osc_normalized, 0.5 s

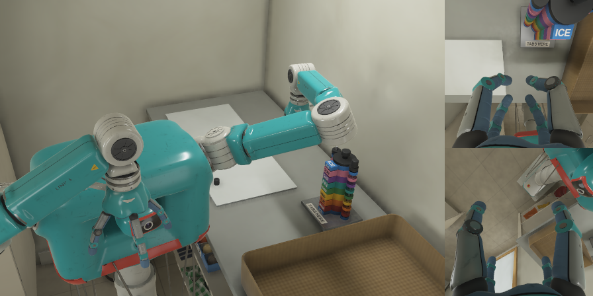R 346 -78 1313, 0 0 -100, 0 100 0, 126, tips 0 -73 123, 72 0 123, 0 72 123, -72 0 123. L -30 583 1145, 1 0 -100, 79 61 1, 36, tips 0 25 124, 24 0 124, 0 -25 123, -25 0 123. Base. Camera 1001 -237 1925, -74 40 -54, 47 88 0

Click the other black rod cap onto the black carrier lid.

[0.000, 0.000, 0.000, 0.000, 0.000, 0.000, -1.00, 0.000, 0.000, 0.000, 0.000, 0.000, 0.000, 0.000, 0.000, 0.000, 0.000, 0.000, 0.000, -0.494, -0.363, -0.365, 0.004, 0.008, 0.015, 0.42, 0.000, 0.000, 0.000, 0.000, 0.000, 0.000, 0.000, 0.000, 0.000, 0.000, 0.000, 0.000, 0.000, 0.000, 0.000]
